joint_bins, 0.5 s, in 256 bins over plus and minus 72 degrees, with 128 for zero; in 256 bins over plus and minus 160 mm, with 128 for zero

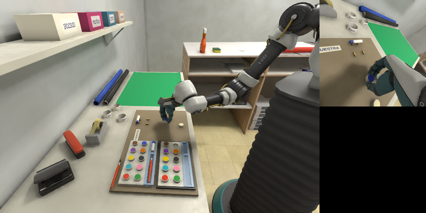R joints 12 19 88 -19 -101 87, 408 -460 902, 0 0 -100, -8 -100 0, 17, tips 15 30 124, 24 62 126, 7 62 126, -10 40 62, -21 39 56. Torso joints 441. Base. Camera 820 43 1374, -50 -69 -52, -80 60 -1

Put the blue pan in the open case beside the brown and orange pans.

142 101 116 100 126 127 6 128 130 128 128 128 128 128 127 127 128 128 126 128 129 126 128 128 128 128
